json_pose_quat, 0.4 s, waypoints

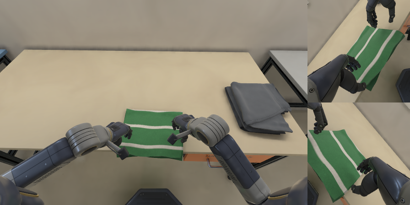R 376 -109 873, -6 -1 -100, 94 33 -6, 50, tips 15 14 124, 21 79 125, 4 79 125, -12 80 121, -28 81 109. L 338 127 871, -7 3 -100, -89 45 8, 50, tips 14 -14 125, 21 -79 125, 4 -79 125, -13 -80 122, -28 -82 109. Base. Head 0 52. Camera 107 1 1438, 61 0 -79, 0 -100 0
{"right": {"position": [0.376, -0.109, 0.873], "rotation": [0.019, -0.580, -0.814, 0.021], "gripper": 0.050, "thumb": [0.015, 0.014, 0.124], "index": [0.021, 0.079, 0.125], "middle": [0.004, 0.079, 0.125], "ring": [-0.012, 0.080, 0.121], "little": [-0.028, 0.081, 0.109]}, "left": {"position": [0.338, 0.127, 0.871], "rotation": [0.023, 0.526, -0.850, -0.032], "gripper": 0.050, "thumb": [0.014, -0.014, 0.125], "index": [0.021, -0.079, 0.125], "middle": [0.004, -0.079, 0.125], "ring": [-0.013, -0.080, 0.122], "little": [-0.028, -0.082, 0.109]}, "base": [0.000, 0.000, 0.000], "head": [0.002, 0.907]}

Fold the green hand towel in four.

{"right": {"position": [0.441, -0.123, 0.877], "rotation": [-0.003, -0.401, -0.916, -0.010], "thumb": [0.015, 0.015, 0.124], "little": [-0.028, 0.082, 0.109]}, "left": {"position": [0.340, 0.073, 0.876], "rotation": [0.009, 0.327, -0.944, -0.027], "thumb": [0.015, -0.014, 0.125]}, "head": [0.000, 0.907]}
